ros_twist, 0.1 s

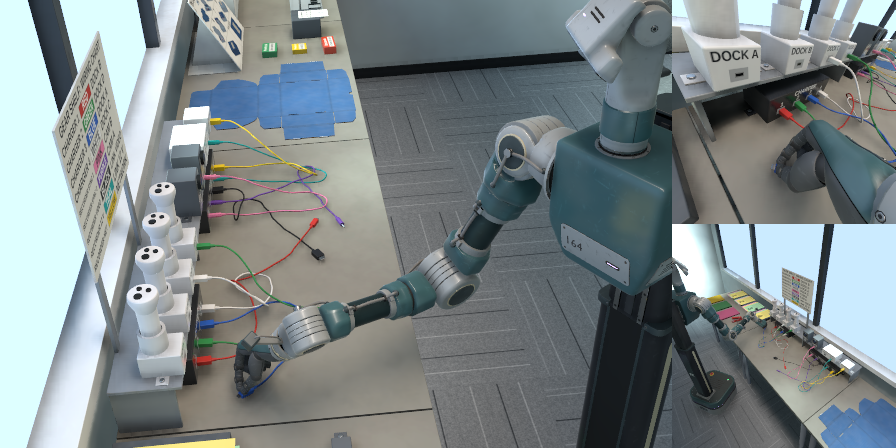R 554 -407 26, 42 -1 -91, -1 -100 0, 0, tips 13 41 123, 17 52 124, 7 46 62, -10 44 56, -22 42 51. Base. Camera 995 636 1168, -45 -69 -57, -82 57 -5

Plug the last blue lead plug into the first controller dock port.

twist: {linear: {x: 0.003, y: 0.001, z: -0.005}, angular: {x: 0.00, y: 0.00, z: 0.00}}
gripper: {position: 0.001}
thumb: {thumb_x: -0.016, thumb_y: -0.074, thumb_z: 0.054}
index: {index_x: -0.021, index_y: 0.065, index_z: 0.060}
middle: {middle_x: 0.000, middle_y: 0.000, middle_z: 0.000}
ring: {ring_x: 0.000, ring_y: 0.000, ring_z: 0.000}
little: {little_x: 0.000, little_y: 0.000, little_z: 0.000}
cmd_vel: {linear: {x: 0.000, y: 0.000}, angular: {z: 0.00}}
